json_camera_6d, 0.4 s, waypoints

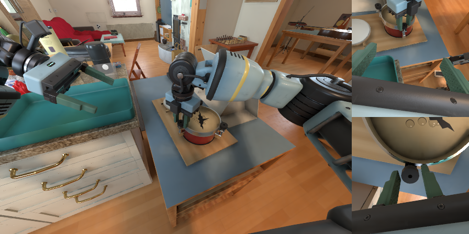R 20 19 464, -1 72 70, 77 45 -46, 37. L -206 -66 326, 83 37 43, 0 76 -65, 110. Base. Head -7 44. Camera 452, 0 -72 -69
{"right": {"position": [0.020, 0.019, 0.464], "rotation": [0.641, -0.533, 0.553, 0.768, 0.449, -0.457], "gripper": 0.037}, "left": {"position": [-0.206, -0.066, 0.326], "rotation": [0.564, -0.538, -0.627, -0.003, 0.758, -0.653], "gripper": 0.110}, "base": [0.000, 0.000, 0.000], "head": [-0.131, 0.764]}

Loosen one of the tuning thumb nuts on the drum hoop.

{"right": {"position": [0.020, 0.019, 0.464], "rotation": [0.998, -0.043, 0.048, 0.064, 0.692, -0.719], "gripper": 0.000}, "left": {"position": [-0.206, -0.066, 0.326], "rotation": [0.564, -0.538, -0.627, -0.003, 0.758, -0.652], "gripper": 0.110}, "base": [0.000, 0.000, 0.000], "head": [-0.131, 0.764]}
